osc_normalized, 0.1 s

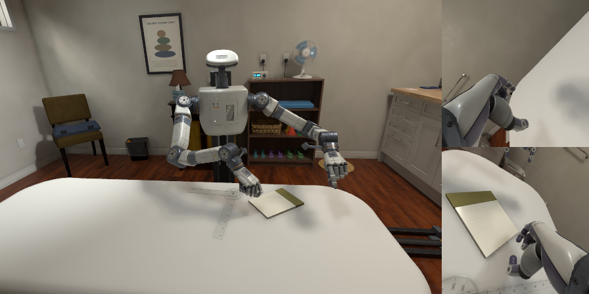R 571 76 67, 0 -1 -100, 66 76 -1, 19, tips 16 23 108, 17 70 109, 6 43 74, -10 40 66, -21 39 59. L 650 400 151, 44 0 -90, -85 32 -42, 51, tips 15 -2 124, 15 -92 125, 6 -43 74, -10 -41 66, -21 -39 59. Base. Camera 1426 -85 649, -93 4 -37, 6 100 -4

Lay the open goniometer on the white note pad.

[-0.027, -0.050, -0.022, -0.001, -0.001, 0.060, 0.40, 0.006, -0.006, -0.004, 0.001, 0.010, -0.003, 0.000, 0.000, 0.007, 0.000, 0.000, 0.000, 0.000, 0.000, 0.000, 0.000, 0.000, 0.000, 0.000, 0.000, 0.000, -0.06, 0.000, 0.000, 0.000, 0.000, 0.000, 0.000, 0.000, 0.000, 0.000, 0.000, 0.000, 0.000, 0.000, 0.000, 0.000, 0.000, 0.000, 0.000]
